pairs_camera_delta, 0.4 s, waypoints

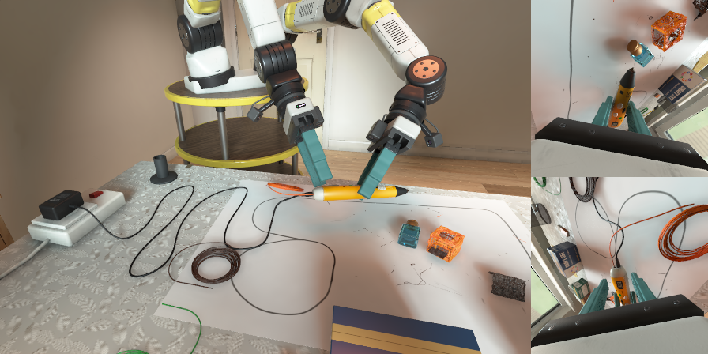R 107 1 585, 33 92 -19, -1 20 98, 49. L 186 28 580, -52 84 -12, 1 -14 -99, 31. Camera 368, -4 -89 -46

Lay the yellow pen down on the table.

R: position x=+13 y=+22 z=-4 rotation rx=-0.1 ry=+0.0 rz=+0.0 | L: position x=+0 y=+0 z=+0 rotation rx=+0.0 ry=+0.0 rz=+0.1 grip=-31
